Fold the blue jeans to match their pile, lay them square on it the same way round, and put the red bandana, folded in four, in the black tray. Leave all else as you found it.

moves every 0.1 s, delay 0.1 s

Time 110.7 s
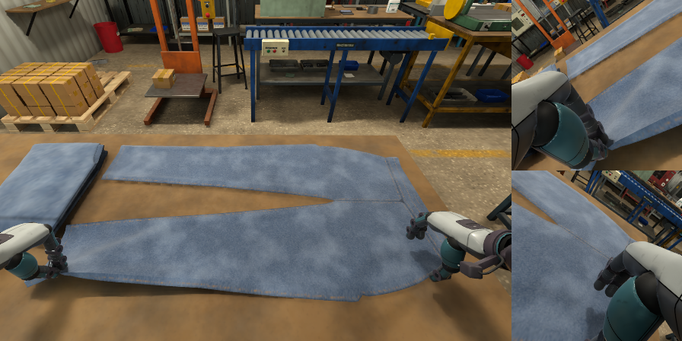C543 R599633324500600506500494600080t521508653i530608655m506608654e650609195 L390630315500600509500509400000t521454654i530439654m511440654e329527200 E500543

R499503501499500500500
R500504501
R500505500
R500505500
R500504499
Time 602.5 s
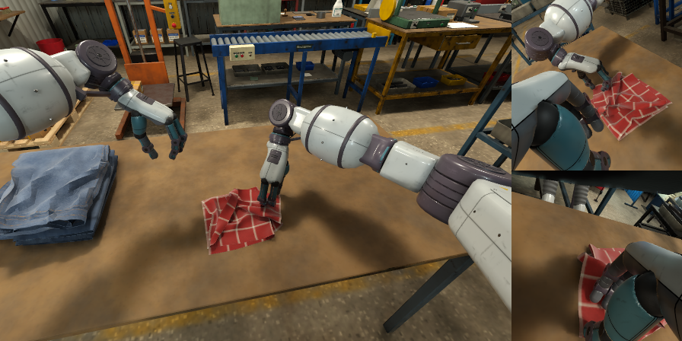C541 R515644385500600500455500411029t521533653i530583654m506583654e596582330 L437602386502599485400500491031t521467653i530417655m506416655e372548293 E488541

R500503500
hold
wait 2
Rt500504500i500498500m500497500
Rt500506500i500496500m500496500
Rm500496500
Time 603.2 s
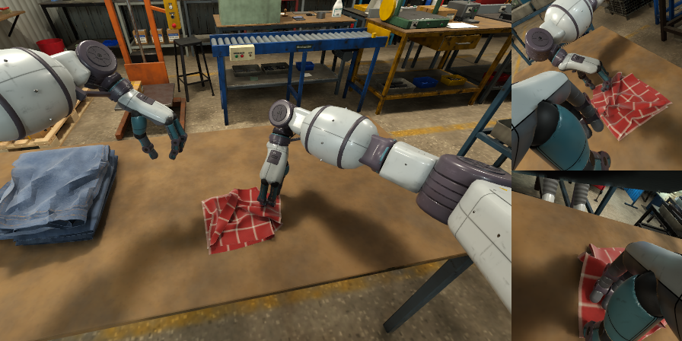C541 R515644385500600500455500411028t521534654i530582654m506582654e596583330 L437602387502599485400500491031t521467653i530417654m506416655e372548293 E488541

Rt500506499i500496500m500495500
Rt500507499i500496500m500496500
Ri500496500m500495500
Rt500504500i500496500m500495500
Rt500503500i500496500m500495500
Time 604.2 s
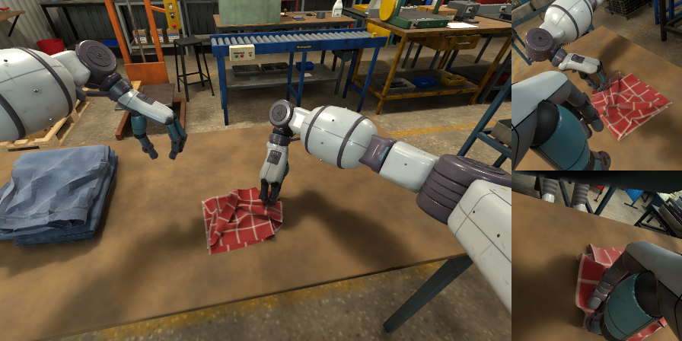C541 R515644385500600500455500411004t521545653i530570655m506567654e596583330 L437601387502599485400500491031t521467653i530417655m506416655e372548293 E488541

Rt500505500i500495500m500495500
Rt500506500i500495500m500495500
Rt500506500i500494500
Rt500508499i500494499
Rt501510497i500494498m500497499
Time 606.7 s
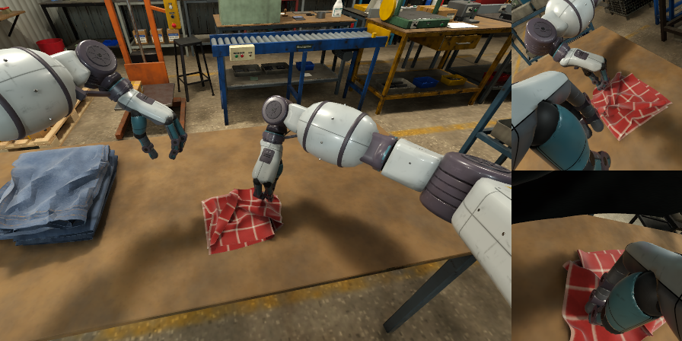C541 R510639382504600505451507413000t520553653i531563655m506558653e597581330 L437601387502599485400500491031t521467653i530417655m506416655e371548293 E488541

R486487491504503498500t501498500i499502500m499507501
R485487490505502498500
R485488489505502497500
R485489488505502497500t501509496i500493497m500500499e499492504
R485490488506502496500t502515494i500490496m500496498
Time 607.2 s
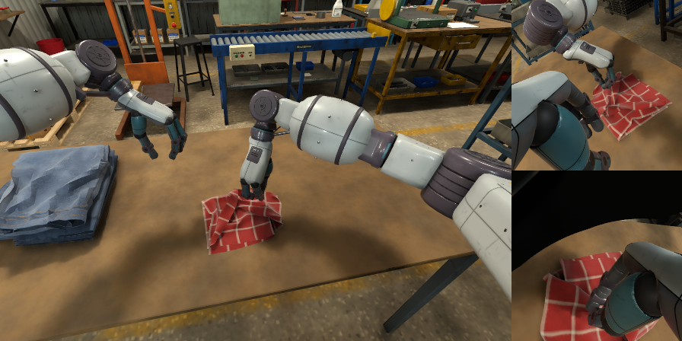C541 R503632377508599513448515416000t520551653i530565655m506564654e597579331 L437601386502599485400500491031t521467653i530417655m506416655e372548293 E488541

R485490489506502496500t502512496i500492497
R485490489505501497500t502505499i499497499m500499500
R486492490504501498500t501501500i499499500m501500501
R488494491504501498500i500499500
R491495493503501498500t501501499i500499500
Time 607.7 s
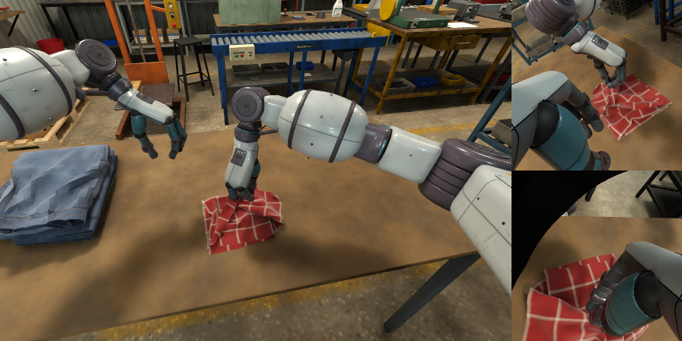C541 R496627372515596522447527420000t520552653i530565655m505564654e595576333 L437601386502599485400500491031t521467653i530417655m506416655e372548293 E488541

Rt501501499
hold
R500500500t501503499
Ri500499499m500500499
hold
hold
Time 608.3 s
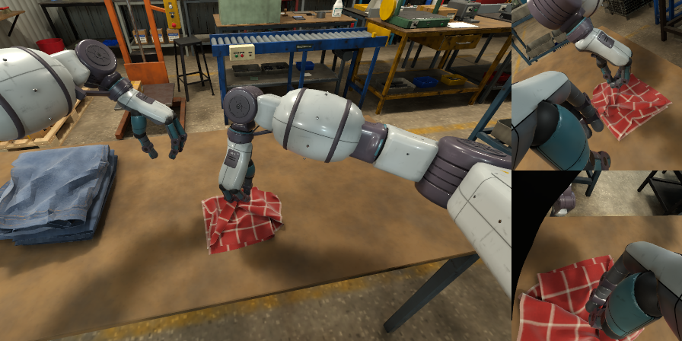C541 R493626370517595524447530421000t520551652i530565655m506563654e593575334 L437601386502599485400500491031t521467653i530417655m506416655e371548292 E488541

R504500503499498501500
R509500506498496502500t501496501i500505501m499506501
R515501509497494504500t501484501i501517502m499515501
R518501511496493505500t501475501i501522501m500520502
R521501512495491506500t500479500i500520500m500516500
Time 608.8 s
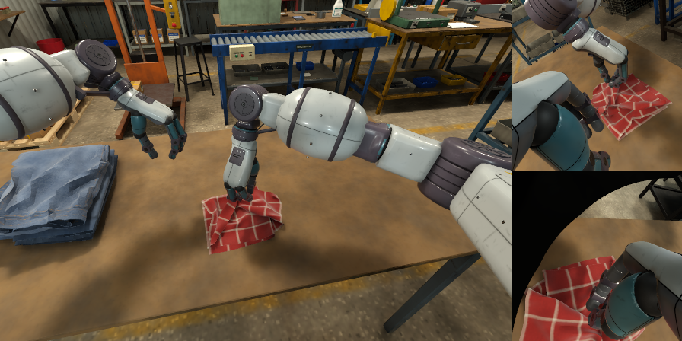C541 R496626372513596523450526418002t521547653i531570655m505569654e595575333 L437601386502599485400500491031t521467653i530417655m506416655e372548292 E488541

R521502513495490506500i499510499m500512500
R521504512494490506500t500496500m500506499
R519504511494490506500e505499498
R518506510495490506500t501501500i499499499
R518509509495491506500
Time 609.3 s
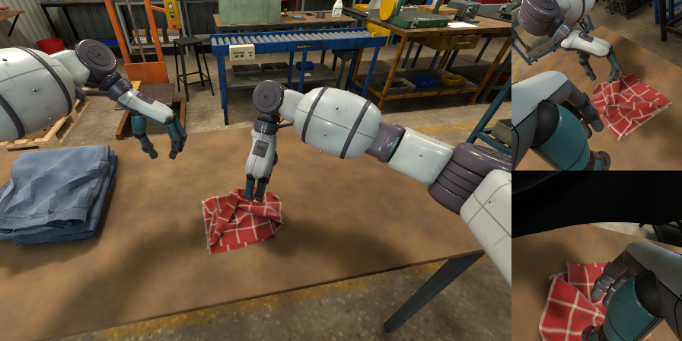C541 R506627377499599514462513408041t521527653i530589655m506588654e600577331 L437601386502599485400500491031t521467653i530417655m506416655e371548292 E488541

R517516507495491506500
R515521507495492505500
R511522505496494504500
R507517504497495503500
R503510501
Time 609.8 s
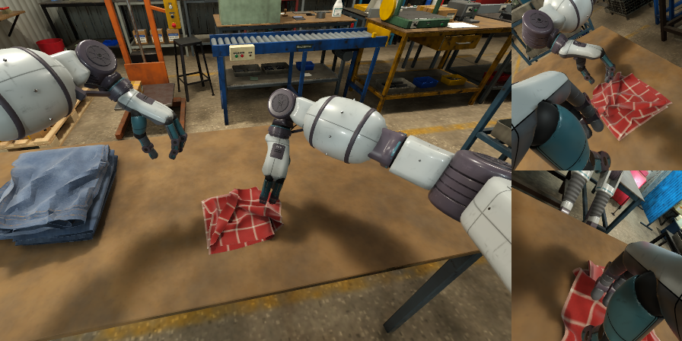C541 R513635381487599505475501403040t521528653i530588654m506588654e600580329 L437601386502599485400500491031t521467653i530417655m506416655e371548292 E488541

R501504500
hold
hold
hold
R500503500
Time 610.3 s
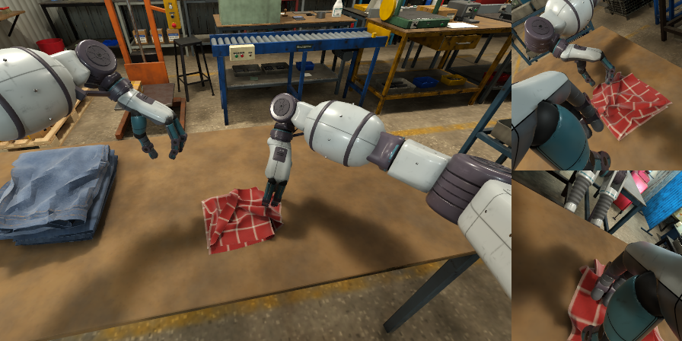C541 R514638381486599503478500402040t521528653i530588654m506588654e600581329 L437601386502599485400500491031t521467653i530417655m506416655e371548293 E488541

R500507499
R501510498
R501510499
R501509499
R500509499
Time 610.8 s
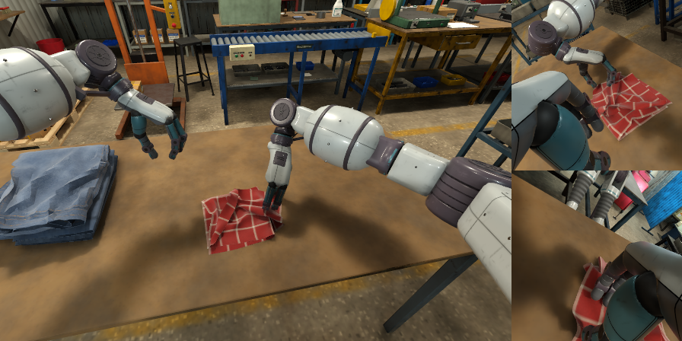C541 R514641381486599503478500402040t521528653i530588654m506588654e600583328 L437601386502599485400500491031t521467653i530417655m506416655e372548293 E488541

hold
hold
R500500500
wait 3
R500501500
R500502500
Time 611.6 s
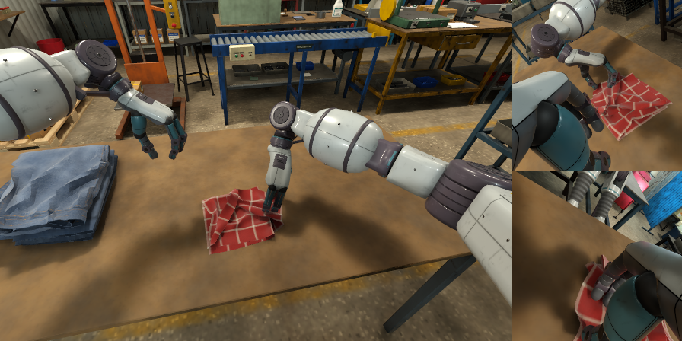C541 R514643381486599503478500402040t521528653i530588654m506588654e600584328 L437601386502599485400500491031t521467653i530417655m506416655e372548293 E488541

R499503500
R499503500
R499504500
Ri500501501
hold
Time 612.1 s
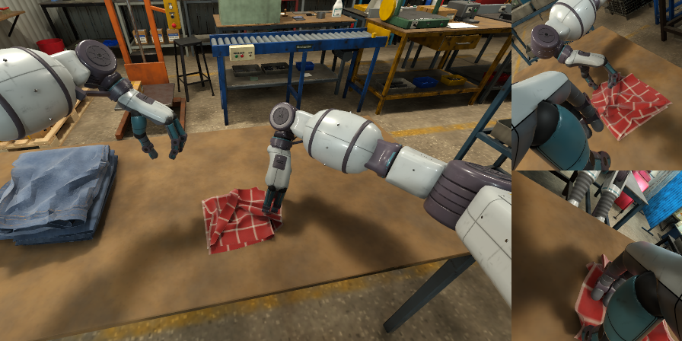C541 R514644381486599503478500402039t521528653i530587654m506588654e599584328 L437601386502599485400500491031t521467653i530417655m506416655e371548293 E488541

hold
Rt500503500i500499500m500497500
Rt500505500i500495500m500495500
R500503500
Rt500504500m500495500
R500504501t500504500i500494500m500495500
Ri500494500m500495500
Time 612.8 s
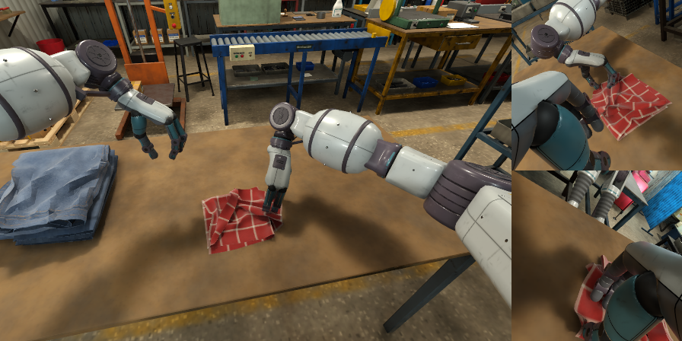C541 R514644380486599503478499402031t522533653i530585655m506583654e599584328 L437601386502599485400500491031t521467653i530417655m506416655e372548293 E488541

Rt500503500i500494500m500495500
R500504502t500503500i500492499m500495500
Rt500504500i500491499m500495500
Rm500495500 L500501501
R500503501t499504500i500493499m500495500
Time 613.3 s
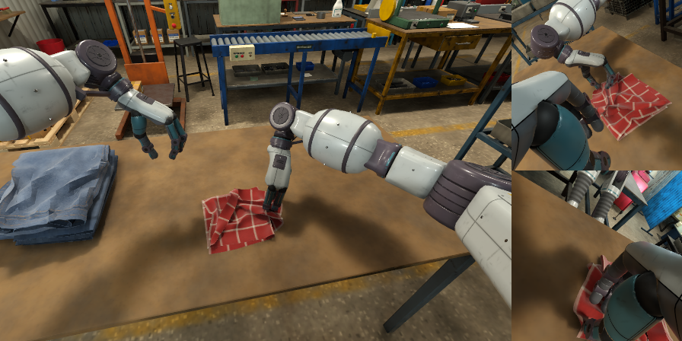C541 R514644381486599503478499402020t522537653i529580655m506575654e599584328 L437601387502599485400500491031t521467653i530417655m506416655e372548293 E488541

Rt499504500i500493499m500495500
Rt500504500i501494500m500495500
Rt500504500i501495500m500495500
Rt500504500i500494500m500495500
R501504501t500504500i500493499m500495500
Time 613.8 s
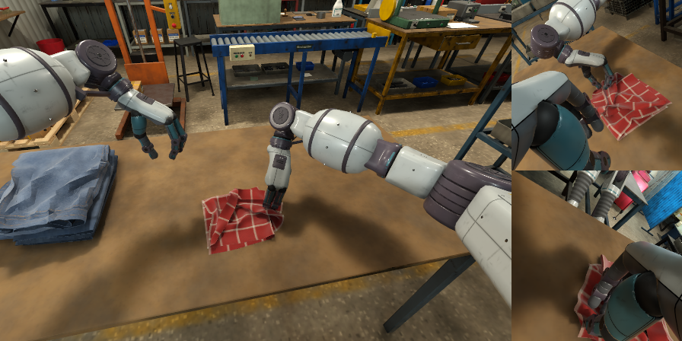C541 R514644381486599503478500402007t521543653i530573655m506568655e599584328 L437601386502599485400500491031t521467653i530417655m506416655e372548293 E488541

Rt500504500i500493499m500495500
Rt500505500i500493499m500495500
Rt500505500i500494500
Rt500506499i500494499
Rt500503499i500496499
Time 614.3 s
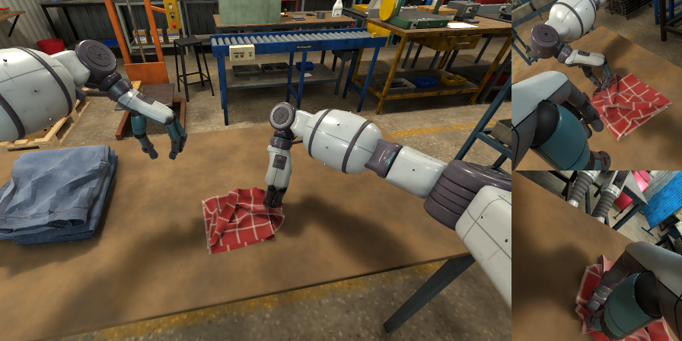C541 R514644381486599503478500403000t521547654i530566656m506562655e599584328 L437601386502599485400500491031t521467653i530417655m506416655e372548293 E488541

Rt502517495i499488496m501494497
Rt504531488i499482492m501490494
Rt505541481i498476488m501487492
hold
Ri502478489
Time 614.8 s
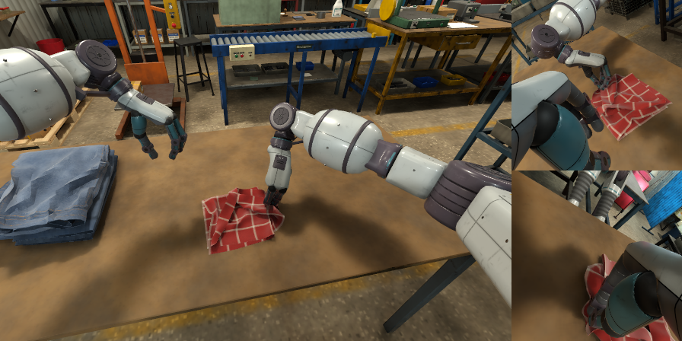C541 R514644381486599504478500403000t519550653i526560654m505557653e599584328 L437601386502599485400500491031t521467653i530417655m506416655e371548293 E488541

R500503500m503492495
hold
R500504500
hold
hold
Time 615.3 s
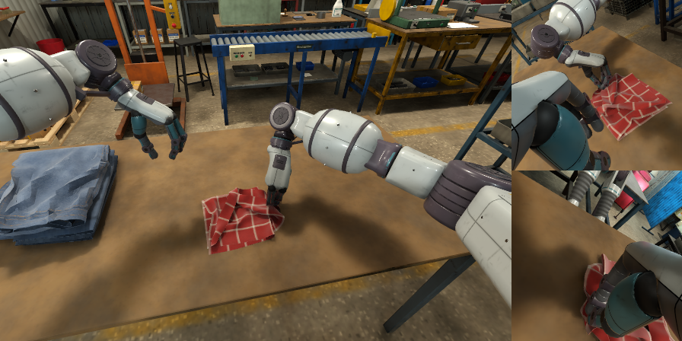C541 R514644381486599504478500402000t521551653i530561654m510559653e599584328 L437601386502599485400500491031t521467653i530417655m506416655e371548293 E488541

hold
R500503500
hold
hold
R500504499
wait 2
R498501499500501500500
R496499498501502499500
R494495497502503499500
R492491497503504498500
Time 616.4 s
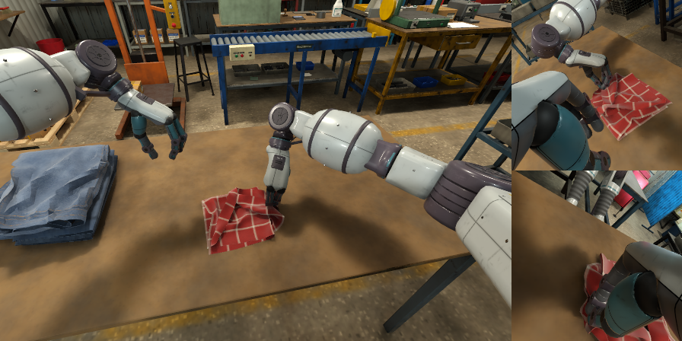C541 R513644380487599505476501403000t521551653i530561654m510559653e599584328 L437601386502599485400500491031t521467653i530417655m506416655e371548292 E488541

R491487497503504498500t505534484i498478489m497491495
R490487496503505498500t504528488i499483492m497493496
R491487496503505498500t504531486i498480491m498491496
R492489496502504498500t506534484i498478489m500490495
R493491498502503498500t506536483i500475488m500490494
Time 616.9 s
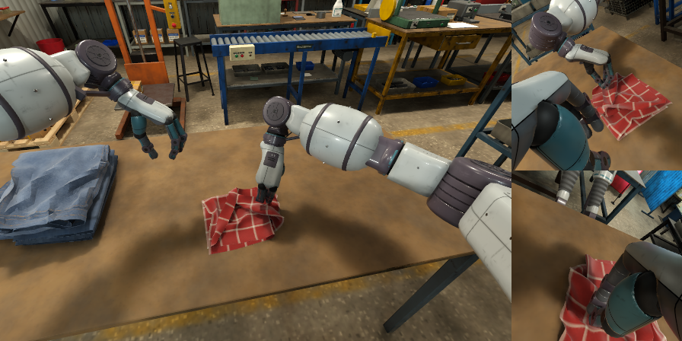C541 R509638378491599511469508405000t520551653i529562655m507558654e600583328 L437601386502599485400500491031t521467653i530417655m506416655e372548293 E488541

R494494498501503498500t501499500i500503500m498506501
R497496499
R499499499500500500500
R500500500t503516494i499490495m500498498
Rt503517494i499489495m501495497
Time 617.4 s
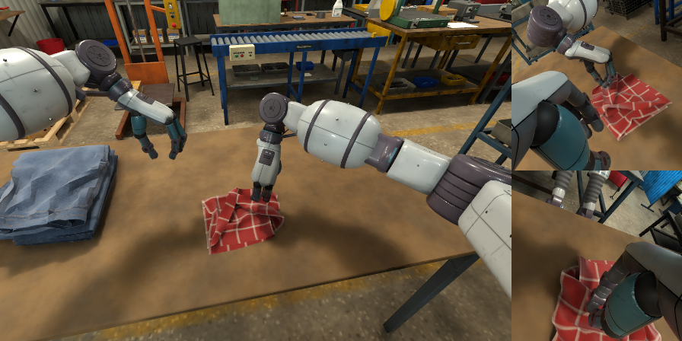C541 R507635378494599512466510406000t520550653i530565655m506564655e600582329 L437601386502599485400500491031t521467653i530417655m506416655e372548293 E488541

Rt502509497i499494498m500497499
Rt501500500i500499500m500500501
Ri500499500
R501501500500499500500t501498500i500502500m500503500
R502501501499498500500t501488501i501512502m500514502
R503502502498496499500t501476501i501521501m499521502
R504503503497493499500t501474500i500524500m500523500
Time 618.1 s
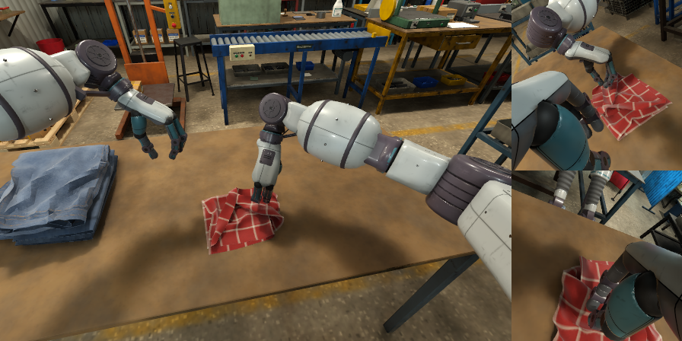C541 R508636378493599511468509406005t520546653i531571656m505571655e600582329 L437601386502599485400500491031t521467653i530417655m506416655e371548293 E488541

R505504502496492498500t500482500i499518499
R506504503495491498500i499509499m501509498
R507505503495491497500t500498500e488492508
R507505503495490497500e489485509
R506504503495490498500t501501500i500499500m500501500e490481510
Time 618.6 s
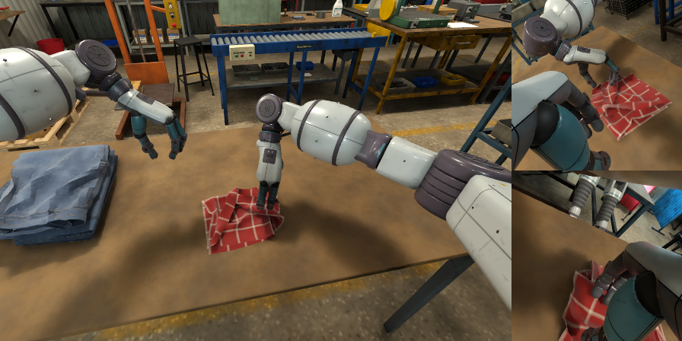C541 R511638379495600503483502402047t521524653i530592655m506591654e594581331 L437601386502599485400500491031t521467653i530417655m506416655e371548292 E488541

R506504503495491498500e489481510
R506505503496491498500e489484509
R506503503496491498500e488488507
R505503502496493498500e489491506
R504502502497495498500e491492505
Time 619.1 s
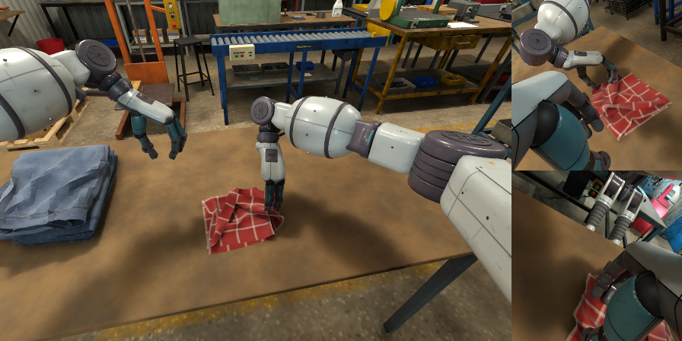C541 R514640380498600494499494400046t521525653i530591655m506591654e589572336 L437601386502599485400500491031t521467653i530417655m506416655e371548293 E488541

R502502501499496499500e494493504
R501500501
hold
hold
hold
hold
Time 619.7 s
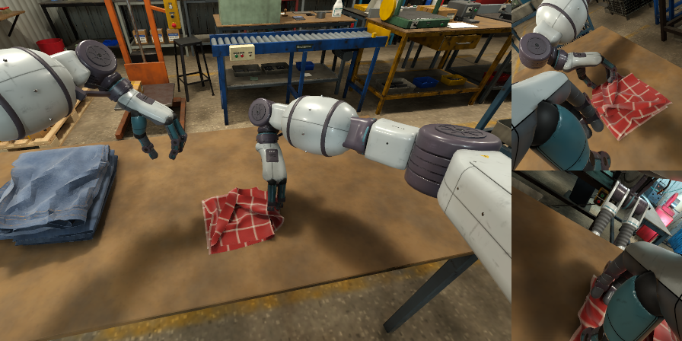C541 R515640380500600492503493400046t521525653i530591655m506591654e587570337 L437601386502599485400500491031t521467653i530417655m506416655e371548292 E488541

R499502499
R498504498e499499501
R498506497e498498502
R499505498e500496501
R500505499e499495502
R500505500e498496502
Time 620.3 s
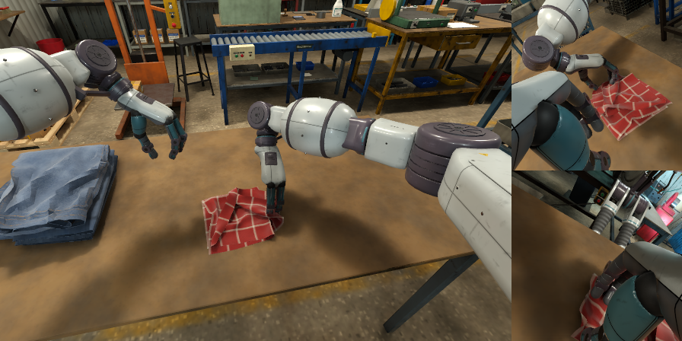C541 R514643379500600492503492400046t521525653i530591655m506591654e586569337 L437601386502599485400500491031t521467653i530417655m506416655e372548292 E488541

R500505500
R500504500
R500500500
hold
hold
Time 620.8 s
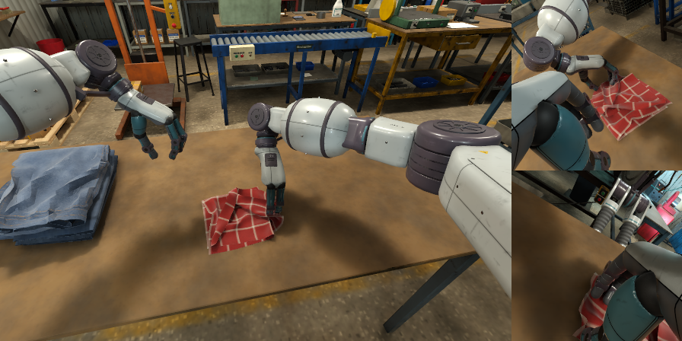C541 R514643380500600493503493400046t522525653i530591655m506591654e586568338 L437601386502599485400500491031t521467653i530417655m506416655e371548293 E488541

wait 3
R500501500
R500502500
R500503500
hold
R500504500t499499500
hold
R500503500
hold
Rt499499501
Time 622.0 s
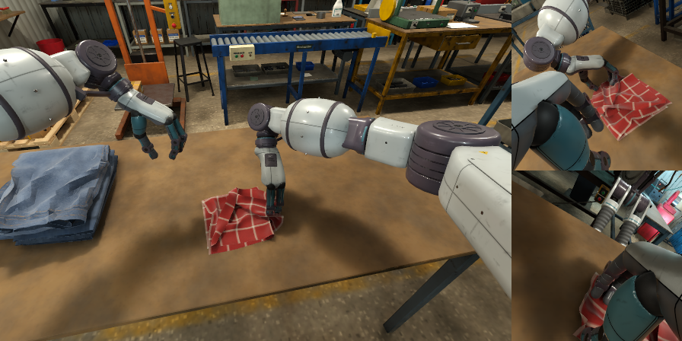C541 R514644380500600493503493400045t522525653i530591655m506591654e586568338 L437601386502599485400500491031t521467653i530417655m506416655e371548293 E488541

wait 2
Rt499498500
hold
Rt499500500i500499500
R500503499t500504500i500496500m500497500
R500503498t500505500i500494500m500496500
R500504497m500496500
R500503497t500505500i500494500m500496500
R500503497i500494500m500496500
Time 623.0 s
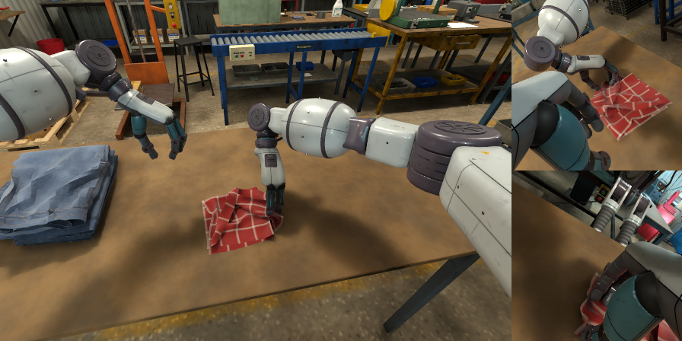C541 R514644379500600493503493400037t521528653i530585655m506587654e587568338 L437601386502599485400500491031t521467653i530417655m506416655e372548293 E488541

R500503497t500504500i500494500m500496500
R501503497t500505500i500494500m500496501
R501503497t500505500i500494500m500496501
R501503496t500505500i500494500m500495500
R500503496t501505500i500494500m500494500
